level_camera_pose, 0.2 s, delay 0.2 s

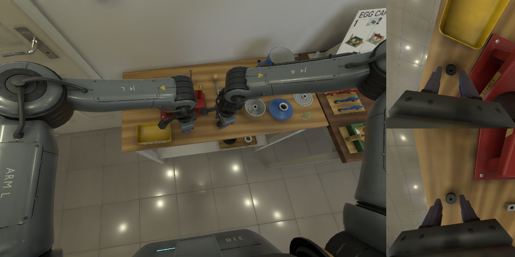R 125 647 247, 0 100 0, -30 0 95, 42. L -33 645 224, 0 100 0, -30 0 95, 42. Base. Camera 1489, 0 95 31, 100 0 0
R531662312500600500470500595042 L492661306500600500470500595042 B500500500

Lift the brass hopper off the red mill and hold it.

R521642316486598517502483599047 L484647302506598517516482597039
